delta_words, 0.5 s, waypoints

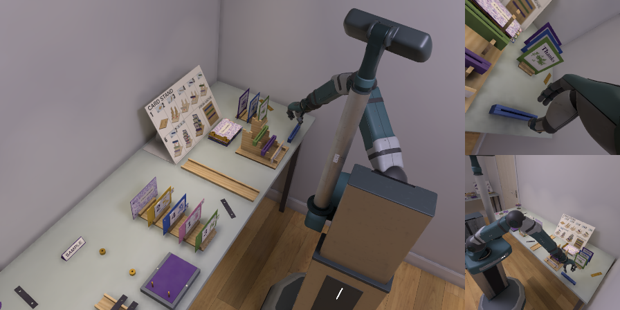R 389 1174 1494, 22 96 16, -59 0 80, 40, tips 15 17 124, 21 71 125, 4 74 125. Base. Camera 1279, 5 69 72, 100 -7 0

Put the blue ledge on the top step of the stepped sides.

R right 11 down 27 away 9 tipaway 1 tipright 1 open 1t500502500i500503500m500501500 B500500500
